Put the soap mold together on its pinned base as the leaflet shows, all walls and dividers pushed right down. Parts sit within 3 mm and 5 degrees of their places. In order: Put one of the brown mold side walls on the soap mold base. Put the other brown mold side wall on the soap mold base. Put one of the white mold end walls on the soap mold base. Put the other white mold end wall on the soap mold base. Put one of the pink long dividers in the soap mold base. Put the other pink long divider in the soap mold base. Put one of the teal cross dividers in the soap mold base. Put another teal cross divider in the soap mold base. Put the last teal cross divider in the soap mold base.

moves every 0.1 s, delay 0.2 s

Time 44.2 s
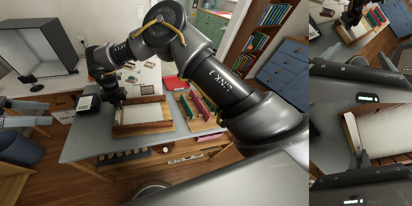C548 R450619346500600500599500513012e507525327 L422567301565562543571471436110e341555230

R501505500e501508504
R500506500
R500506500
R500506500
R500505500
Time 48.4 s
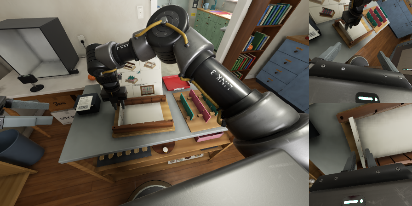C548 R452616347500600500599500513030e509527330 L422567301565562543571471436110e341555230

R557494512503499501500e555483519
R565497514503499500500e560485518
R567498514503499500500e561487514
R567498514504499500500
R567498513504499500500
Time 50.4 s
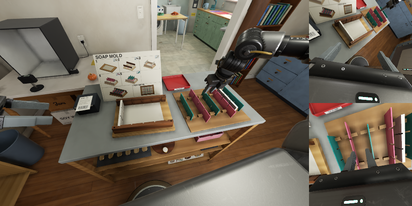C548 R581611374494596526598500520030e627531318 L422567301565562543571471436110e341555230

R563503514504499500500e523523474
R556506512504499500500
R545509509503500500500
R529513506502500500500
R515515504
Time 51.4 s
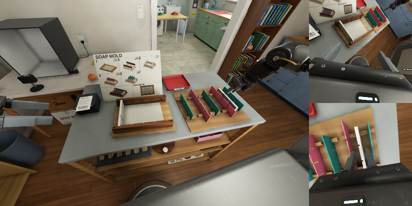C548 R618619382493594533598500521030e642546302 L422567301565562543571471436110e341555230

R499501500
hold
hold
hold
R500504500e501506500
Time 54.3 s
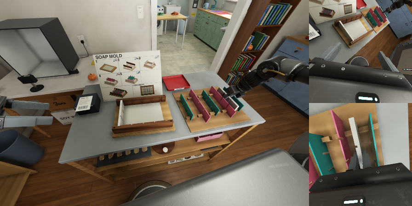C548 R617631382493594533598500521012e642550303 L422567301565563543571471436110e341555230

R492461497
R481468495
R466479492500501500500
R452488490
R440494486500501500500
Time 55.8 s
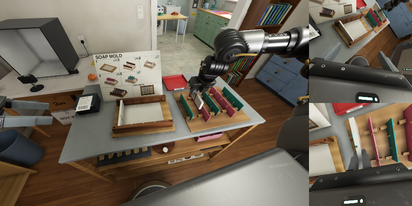C548 R546608365495594534599500516012e602522334 L422567301565563543571471436110e341555230

R437505484e431493519
R449509488e442498513
R462512491499500500500
R479516495
R491516498
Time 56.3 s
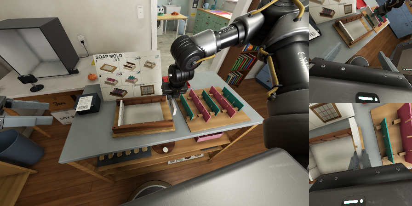C548 R518610358495594534599500514012e575519342 L423567301565562543571471436110e342555230

R498513499
R500508500
R500505499
hold
R500501500
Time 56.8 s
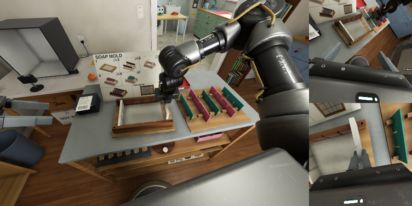C548 R511617357495594533599500514012e567523344 L422567301565563543571471436110e341555230

hold
hold
hold
hold
hold
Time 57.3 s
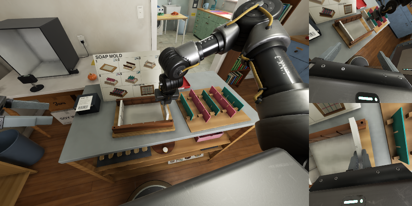C548 R512618357495594533599500514012e567524345 L422567301565563543571471436110e341555230

R500500500501501500500
R500501500
R500502500
R500503500
R500504500
R500505499
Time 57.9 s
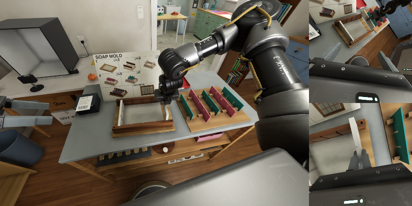C548 R512619357495594534599500513012e566524345 L422567301565562543571471436110e341555230

R500506499
R500506500
R500506500
R500505500
R500506500
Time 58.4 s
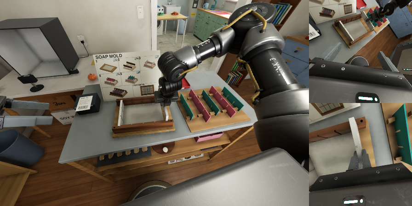C548 R511622357495594534599500513012e566526346 L422567301565562543571471436110e341555230

R500506500
R500506500
R500505500
R500505500
R500506500
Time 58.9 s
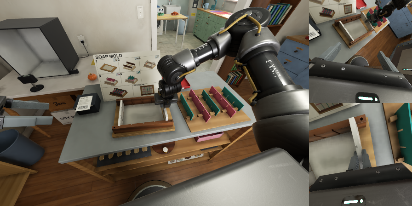C548 R511625357496594534599500513012e565529346 L422567301565562543571471436110e341555230

R500506499
R500506499
R500505500
R500505500
R500506500
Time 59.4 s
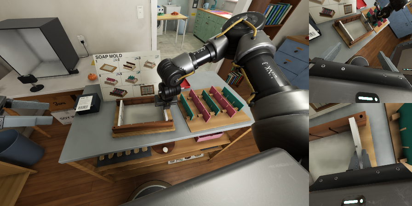C548 R511628357496594534599500513012e565531347 L422567301565563543571471436110e341555230

R500506500
R500506500
R500506500
R500506500
R500505500
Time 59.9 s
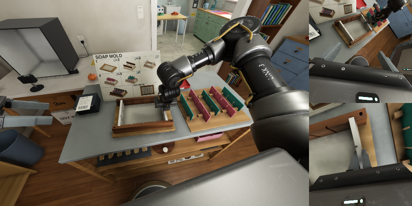C548 R511631357495594534599500513012e564534348 L422567301565563543571471436110e341555230

R500499500
hold
hold
hold
hold
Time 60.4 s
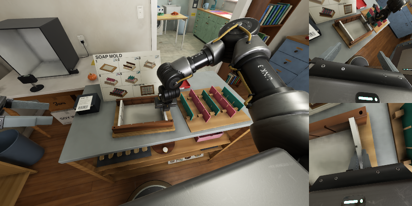C548 R511632357495594534599500514012e564535348 L422567301565563543571471436110e341555230

hold
R500500500500500500518
hold
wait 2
R501499500
R501495499
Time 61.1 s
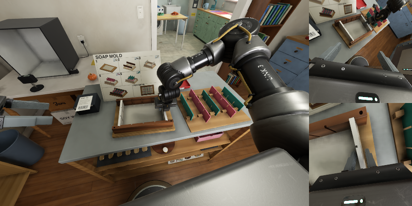C548 R511632357495594534599500514030e564535348 L422567301565562543571471436110e341555230

R500489499
R500478500
R501468500
R504463501
R509464501500500500492
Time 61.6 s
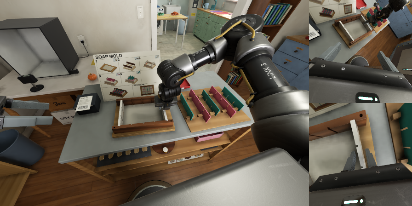C548 R511628357495594534599500513030e565532347 L422567301565562543571471436110e341555230

R521472504499499500500
R535480508e542488488
R550489512499498500500e557495485
R559494515499497500500
R565498516499497500500
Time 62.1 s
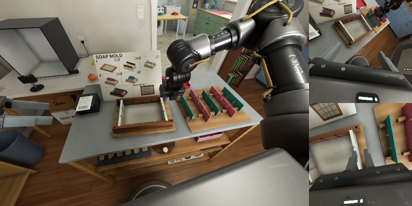C548 R520612359495594533599500514022e578521342 L423567301565562543571471436110e342555230

R566500515
R564503515500498499500
R561506514500497499500
R550510512e542518474
R538514509500499500500e528515481
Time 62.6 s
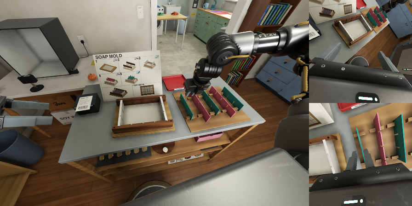C548 R551611367493594532598500519022e611528330 L422567301565562543571471436110e341555230

R522516506500499500500
R511516503
R503512501
R500508500
R500504499
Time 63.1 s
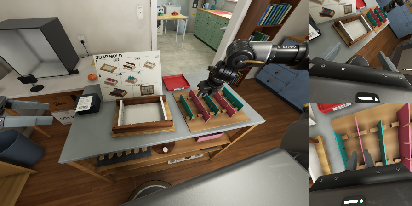C548 R568618371493595531598501522022e625536322 L422567301565563543571471436110e341555230

R500503499
hold
hold
hold
R499503500
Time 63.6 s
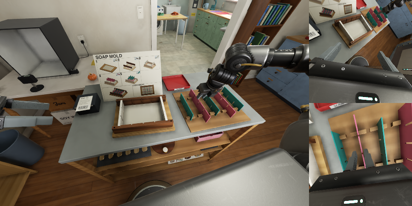C548 R568620371493595531598500522022e625537323 L422567301565563543571471436110e341555230

R500507500
R500515500
R500521501
R500525500
R501523500
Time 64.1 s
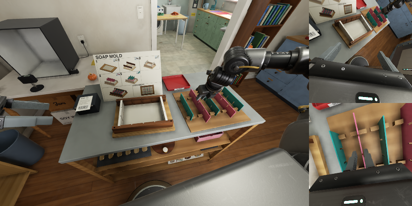C548 R568624371493595531598500522022e625538323 L422567301565562543571471436110e341555230

R501518500
R500511500
R499505500
hold
hold
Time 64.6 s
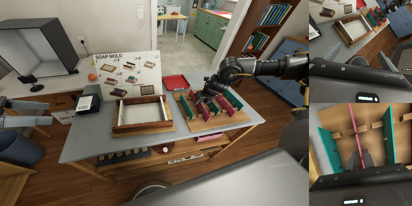C548 R568633371493595531598500522022e624544325 L422567301565563543571471436110e341555230

R501500500500500500478
hold
hold
hold
hold
hold
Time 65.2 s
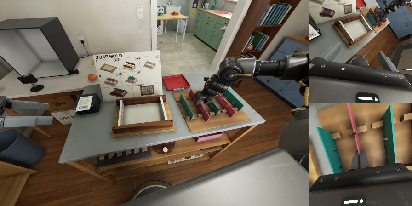C548 R568634371493595531598500522004e624544325 L422567301565562543571471436110e341555230

R500495499
R500488499
R500476500e501486496
R500466500e502481494
R499459500e501479494
R498457499e500479494
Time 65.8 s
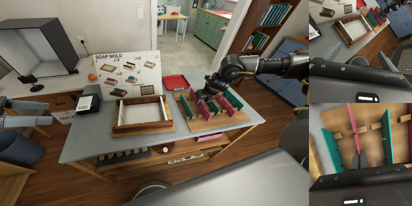C548 R568629371492595532598501522004e624541324 L422567301565563543571471436110e341555230

R492462497500496500500
R482468495500491500500
R466479491500484499500
R452488487500478499500
R441494483500473500500e471487519
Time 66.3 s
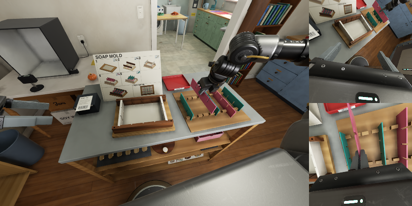C548 R564610370491594531596501527004e624532322 L422567301565563543571471436110e341555230

R435495481500469500500e466487521
R434496480500468500500e462488522
R433497479499467501500e459491522
R433499479499467501500e455493522
R434501479500468501500e452494520
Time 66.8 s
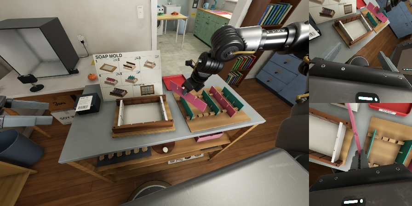C548 R536606361479595524574499568004e608525331 L422567301565563543571471436110e341555230

R434502479500468501500e449498519
R434503479500468500500e446501518
R436503480500469500500e445502515
R440505480500471501500e446502511
R452509484500476501500
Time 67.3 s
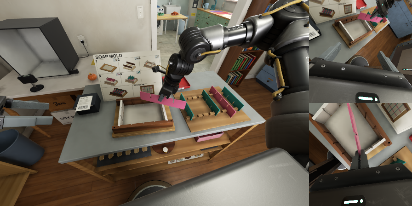C548 R503606350469595508525500597004e583522341 L422567301565563543571471436110e341555230

R465513488500482501500
R480516494500490501500
R492517497500495500500
R498513499
R500509500
